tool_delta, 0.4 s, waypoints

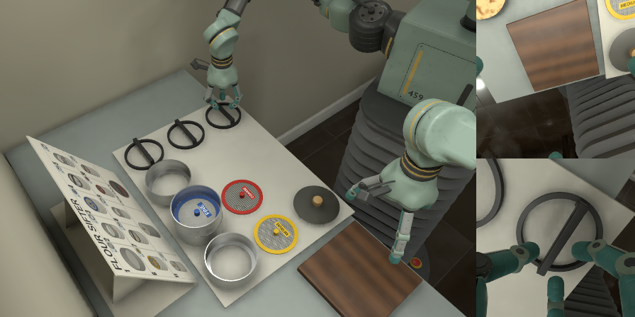R -41 861 937, 0 100 0, 81 0 59, 37, tips 0 -26 146, 23 13 147, -23 13 147. L 289 655 400, 0 100 0, -79 0 62, 142, tips 0 82 147, 71 -41 147, -71 -41 147. Base. Camera 1795, 0 77 64, 100 -1 0

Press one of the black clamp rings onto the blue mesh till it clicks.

R506506512500500499501t500500500i500501500m500500500 L501500500500500500500 B500500500
